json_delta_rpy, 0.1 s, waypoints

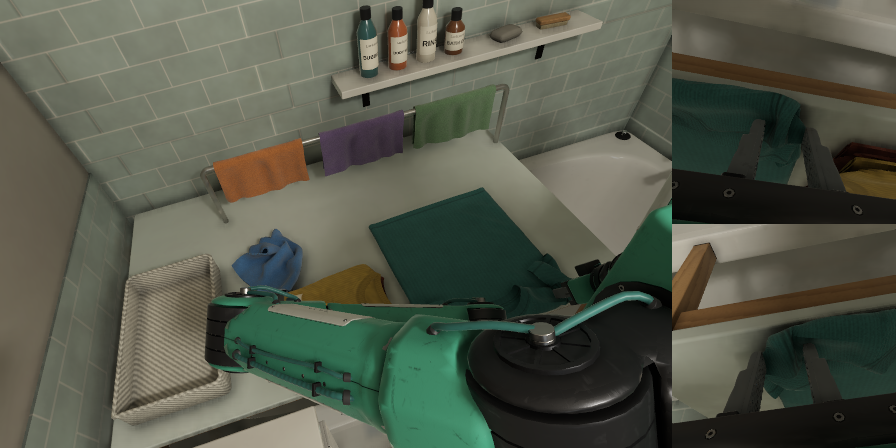R 350 -144 33, 45 0 -89, 0 100 0, 36. L 345 149 40, 43 0 -90, 0 100 0, 36. Base. Camera 32 381 820, 66 -10 -74, -28 -95 -13

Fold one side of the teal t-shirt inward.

{"right": {"position": {"x": 0.0, "y": 0.0, "z": 1.9}, "rotation": {"roll": 0.0, "pitch": 0.4, "yaw": 0.1}, "grip": 0.39}, "left": {"position": {"x": -1.9, "y": 0.5, "z": 1.8}, "rotation": {"roll": 0.0, "pitch": 0.3, "yaw": -0.1}, "grip": 0.39}}
